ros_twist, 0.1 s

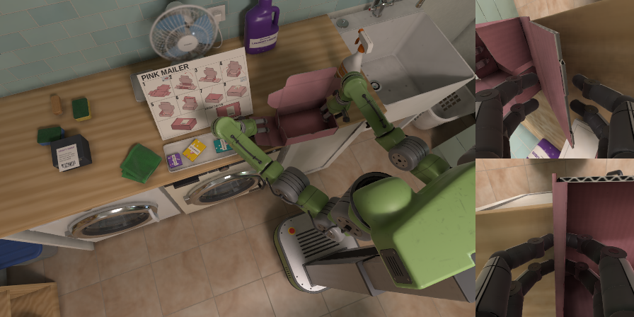R 516 -71 932, 7 -1 -100, 9 100 0, 3, tips 18 -5 143, 18 14 144, -18 13 144, -18 -5 143. L 549 252 947, 14 -68 -72, 26 73 -63, 40, tips 18 28 146, 18 -28 147, -18 -29 147, -18 29 147. Base. Camera 64 549 2021, 34 -14 -93, -34 -94 2

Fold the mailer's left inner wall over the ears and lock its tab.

right_twist: {linear: {x: 0.000, y: 0.000, z: 0.000}, angular: {x: 0.00, y: 0.00, z: 0.00}}
right_gripper: {position: 0.000}
right_thumb: {thumb_x: 0.000, thumb_y: 0.000, thumb_z: 0.000}
right_index: {index_x: 0.000, index_y: 0.000, index_z: 0.000}
right_middle: {middle_x: 0.000, middle_y: 0.000, middle_z: 0.000}
right_ring: {ring_x: 0.000, ring_y: 0.000, ring_z: 0.000}
left_twist: {linear: {x: 0.000, y: 0.000, z: 0.000}, angular: {x: 0.00, y: 0.00, z: 0.00}}
left_gripper: {position: 0.041}
left_thumb: {thumb_x: 0.000, thumb_y: 0.000, thumb_z: 0.000}
left_index: {index_x: 0.000, index_y: 0.000, index_z: 0.000}
left_middle: {middle_x: 0.000, middle_y: 0.000, middle_z: 0.000}
left_ring: {ring_x: 0.000, ring_y: 0.000, ring_z: 0.000}
cmd_vel: {linear: {x: 0.000, y: 0.000}, angular: {z: 0.00}}
